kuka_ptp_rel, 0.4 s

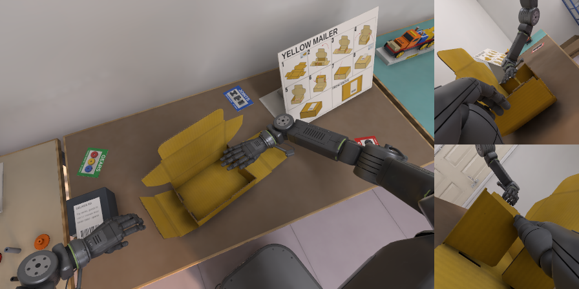R joints 26 30 -39 58 124 -70 -104, 470 -124 15, 0 63 -78, 10 78 62, 22, tips 37 89 62, 22 118 84, 3 129 85, -16 121 83, -32 106 68. L joints 40 62 -59 83 136 -65 -93, 454 252 120, -1 -41 -91, -7 91 -41, 55, tips 13 -6 104, 18 -73 105, 4 -73 105, -11 -73 102, -23 -74 92. Torso joints 772. Base. Camera 245 107 793, 39 -25 -89, -58 -81 -3

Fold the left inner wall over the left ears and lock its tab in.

R: PTP_REL {A1 -0.15, A2 0.05, A3 0.03, A4 0.12, A5 0.00, A6 0.04, A7 -0.04}
R: GRIP(25.3)
R: SET_thumb({thumb_x 1.3, thumb_y -0.3, thumb_z -0.8})
R: SET_ring({ring_x 1.1, ring_y 1.2, ring_z -1.2})
R: SET_little({little_x -0.9, little_y -1.2, little_z 1.8})
L: PTP_REL {A1 -1.56, A2 -2.17, A3 0.35, A4 -1.21, A5 1.23, A6 0.68, A7 -1.72}
L: GRIP(52.7)
L: SET_thumb({thumb_x -0.1, thumb_y -1.4, thumb_z 0.0})
